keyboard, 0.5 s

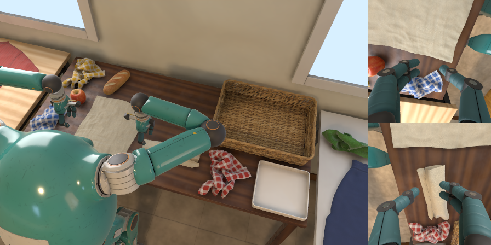R -148 1152 746, 0 100 0, 27 0 96, 40, tips 0 -30 146, 12 28 147, -12 28 147. L -494 1149 833, 0 100 0, -12 0 -99, 40, tips 0 29 145, 12 -28 147, -12 -28 147. Base. Camera 2050, 1 81 58, 100 -2 0

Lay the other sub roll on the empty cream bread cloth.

R> x1 B -1 49 0.0
